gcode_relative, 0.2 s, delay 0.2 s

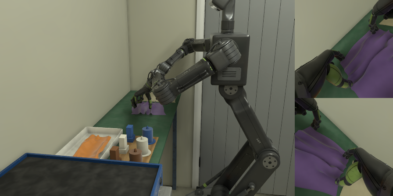R 471 -236 42, -2 0 -100, 99 11 -2, 79, tips 15 0 124, 24 94 125, 7 94 125, -10 40 66, -22 39 59. L 480 -46 44, -1 0 -100, -99 17 1, 80, tips 15 0 124, 23 -94 125, 6 -94 125, -10 -40 66, -22 -40 59. Base. Camera 165 1433 532, 18 -94 -28, -98 -18 -2

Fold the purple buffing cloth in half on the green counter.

T1 G91 G1 X-0.6 Y-0.8 Z-0.1 A0.0 B0.0 C0.0 S41.4
T1 M100 (thumb) 0.1 6.7 0.1
T1 M100 (index) 0.0 -7.7 0.0
T1 M100 (middle) 0.0 -7.3 0.1
T2 G91 G1 X-4.4 Y-0.1 Z0.1 A0.0 B0.0 C0.0 S43.0
T2 M100 (thumb) 0.1 -6.1 0.1
T2 M100 (index) 0.0 7.7 0.0
T2 M100 (middle) 0.0 7.0 0.1
